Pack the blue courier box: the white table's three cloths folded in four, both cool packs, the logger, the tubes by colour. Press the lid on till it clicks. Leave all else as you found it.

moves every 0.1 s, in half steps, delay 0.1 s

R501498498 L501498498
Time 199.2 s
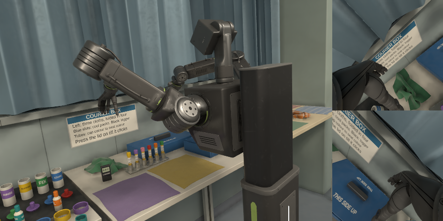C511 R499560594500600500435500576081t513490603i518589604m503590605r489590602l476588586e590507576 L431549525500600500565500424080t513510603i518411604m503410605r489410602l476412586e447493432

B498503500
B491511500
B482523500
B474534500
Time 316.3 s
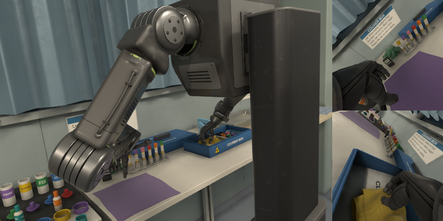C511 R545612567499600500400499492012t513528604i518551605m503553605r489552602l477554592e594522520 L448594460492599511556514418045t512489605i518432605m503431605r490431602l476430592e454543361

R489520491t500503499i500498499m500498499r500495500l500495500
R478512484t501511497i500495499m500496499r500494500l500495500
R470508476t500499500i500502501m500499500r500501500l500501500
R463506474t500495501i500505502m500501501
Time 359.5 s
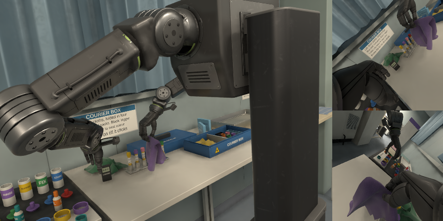C511 R472579500496600497419495442000t513536602i517550605m503549604r490544603l477546592e555504527 L432583451496598517527517405045t512490604i518432605m503432605r489431602l477429592e438518351

R484536490497502505500
R504540505497500505500e503536489
R520544517496498507500e520542492
R530546529496498507500
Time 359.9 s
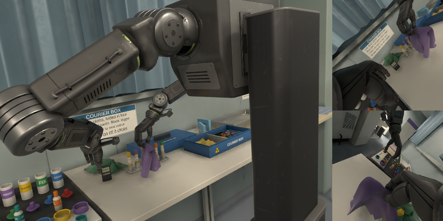C511 R469585498494600495419492442000t513536602i517550605m503549604r490544603l477546592e554509525 L432583451496598517527517405045t512490604i518432605m503432605r489431602l477429592e438518351

R535546531496498507500
R537548531496498507500
R537546531496498507500
R537546531496498507500
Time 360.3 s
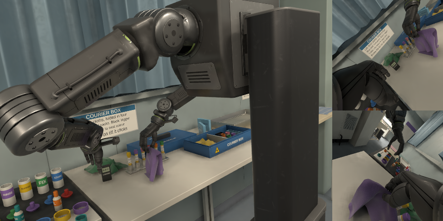C511 R473592503490599493420488442000t513536602i517550605m503549604r490544603l477546592e560517524 L432583451496598517527517405045t512490604i518432605m503432605r489431602l477429592e438518351

R537544531496498507500
R537544531
R538544530495500506500
R539542532495500506500
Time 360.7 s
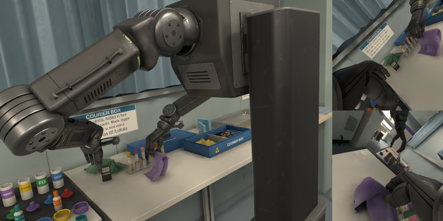C511 R478599508487599490421484441000t513536602i517550605m503549604r490544603l477546592e565524521 L432583451496598517527517405045t512490604i518432605m503432605r489431602l477429592e438518351

R539538532495500506500
R539534532495500506500
R542532533497500505500
R542530535497500505500
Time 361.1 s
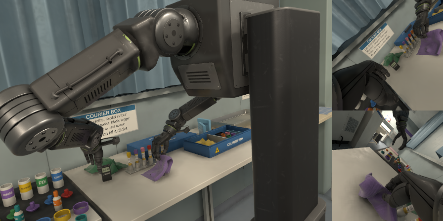C511 R484605513484598488421480442000t513536602i517550605m503549604r490544603l477546592e569529519 L432583451496598517527517405045t512490604i518432605m503432605r489431602l477429592e438518351

R545526537497500505500
R545524538497500505500e512512492
R547518538497500505500
R548514540
